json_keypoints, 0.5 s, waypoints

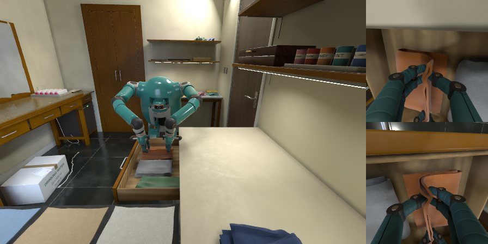R 562 -51 751, -28 14 -95, -96 0 28, 0, tips 0 -8 145, 12 9 148, -12 8 148. L 557 97 749, -28 -9 -96, 96 0 -28, 0, tips 0 6 145, 12 -9 147, -12 -8 147. Base. Camera 1572 162 1347, -93 3 -36, 3 100 1
{"right": {"points": [595.6, -67.4, 865.0, 571.3, -50.7, 748.2, 552.2, -50.7, 753.9], "thumb": [0.0, -8.1, 145.4], "index": [11.5, 9.3, 147.8], "middle": [-11.5, 7.6, 148.0]}, "left": {"points": [591.1, 108.0, 863.8, 567.0, 96.9, 746.4, 547.8, 96.9, 752.0], "thumb": [0.0, 6.4, 145.4], "index": [11.5, -8.5, 147.4], "middle": [-11.5, -7.9, 146.7]}, "base": [0.0, 0.0, 0.000]}

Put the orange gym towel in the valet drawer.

{"right": {"points": [607.7, -68.1, 855.4, 583.9, -51.5, 738.6, 564.7, -51.6, 744.2], "thumb": [0.0, 21.4, 127.4], "index": [11.5, -16.2, 134.3], "middle": [-11.5, -17.0, 134.5]}, "left": {"points": [603.4, 107.9, 853.9, 579.0, 97.0, 736.5, 559.9, 97.0, 742.2], "thumb": [0.0, -23.0, 126.5], "index": [11.5, 16.0, 134.0], "middle": [-11.5, 14.9, 134.3]}, "base": [-0.2, 0.1, 0.000]}
